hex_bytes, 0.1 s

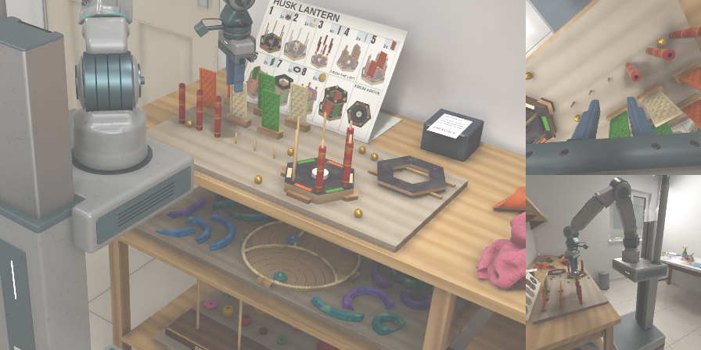R -25 851 1930, 0 100 0, -41 0 91, 36. Base. Camera 1027, 2 50 87, 100 -5 0

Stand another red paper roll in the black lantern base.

86589685C800800800AC0800800800
